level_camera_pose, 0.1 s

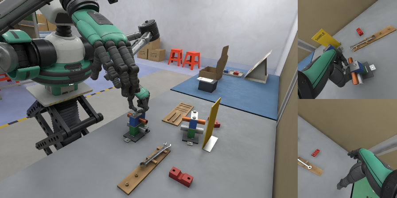R -69 122 349, 0 100 0, 82 0 -58, 96, tips 15 -12 123, 21 106 124, 4 106 125, -13 107 122, -28 104 102. L -25 371 662, 0 100 -1, -89 0 46, 2, tips 18 -34 106, 19 -57 108, 6 -43 69, -9 -40 61, -21 -40 55. Base. Camera 483, 2 42 91, 100 -6 0
R483531337500600500582500442096t500500500i500500500m500500500r500500500l500500500 L494593416500600499411500546002t500500500i500500500m500500500r500500500l500500500 B500500500

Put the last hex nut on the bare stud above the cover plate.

L493590415500600500411500545000t500496498i501504498m500500498r499500498l500500499
